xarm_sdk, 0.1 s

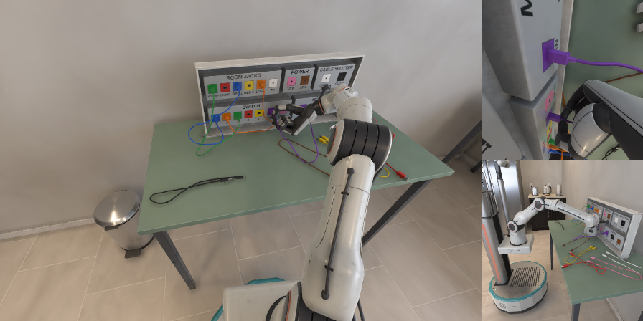R 792 -63 100, 37 93 1, 0 1 -100, 0, tips 23 56 154, 26 78 157, 9 64 89, -14 60 80, -31 59 72. Base. Camera 19 148 583, 71 -7 -70, -10 -100 0
arm.set_servo_cartesian([791.8, -63.1, 100.5, -89.3, 0.2, -21.7])
arm.set_gripper_position(0)
arm.move_thumb(22.8, 55.5, 154.0)
arm.move_index(25.9, 78.3, 157.1)
arm.move_middle(9.4, 63.9, 88.8)
arm.move_ring(-14.2, 60.3, 79.7)
arm.move_little(-31.2, 59.4, 72.5)
base.move(0.0, 0.0, 0.0)

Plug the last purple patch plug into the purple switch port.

arm.set_servo_cartesian([800.2, -60.1, 100.7, -90.0, -0.2, -21.1])
arm.set_gripper_position(4)
arm.move_thumb(30.3, 87.8, 132.2)
arm.move_index(33.9, 45.4, 133.1)
arm.move_middle(9.4, 64.0, 88.7)
arm.move_ring(-15.1, 61.7, 78.9)
arm.move_little(-30.7, 59.4, 72.4)
base.move(0.2, -0.2, 0.0)
